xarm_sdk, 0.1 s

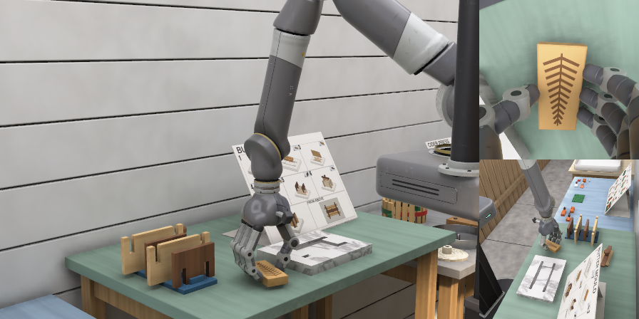R 393 260 35, 0 0 -100, 15 99 0, 47, tips 0 -35 175, 30 35 178, 0 35 178, -30 35 178. Base. Camera -771 1083 533, 83 -53 -17, -54 -84 0
arm.set_servo_cartesian([393.4, 259.6, 35.2, 180.0, -0.1, 171.6])
arm.set_gripper_position(261)
arm.move_thumb(0.0, -35.4, 175.2)
arm.move_index(30.3, 34.7, 177.8)
arm.move_middle(0.0, 34.7, 177.8)
arm.move_ring(-30.3, 34.6, 177.8)
base.move(0.0, 0.0, 0.0)

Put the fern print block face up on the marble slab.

arm.set_servo_cartesian([395.8, 251.0, 63.1, 179.6, 0.7, 167.8])
arm.set_gripper_position(177)
arm.move_thumb(0.0, -5.4, 164.3)
arm.move_index(30.3, 17.2, 173.8)
arm.move_middle(0.0, 17.2, 173.8)
arm.move_ring(-30.3, 17.1, 173.8)
base.move(-0.1, 0.0, 0.0)
